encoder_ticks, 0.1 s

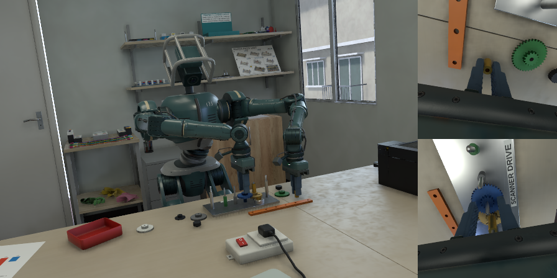R joints 92 2 -101 67 -83 81 -26, 503 41 813, -1 0 -100, -100 0 1, 33. L joints 94 35 -111 75 99 -73 -52, 553 228 778, -1 0 -100, -100 0 1, 14. Torso joints 284. Base. Camera 1726 -459 1233, -94 29 -17, 31 94 -10
3097,2069,896,2814,1102,2966,1757,33,3120,2442,784,2899,3169,1214,1461,14,284,0,0,2048

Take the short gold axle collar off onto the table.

3086,2067,890,2811,1094,2956,1757,33,3111,2440,784,2895,3165,1220,1461,9,284,0,0,2048
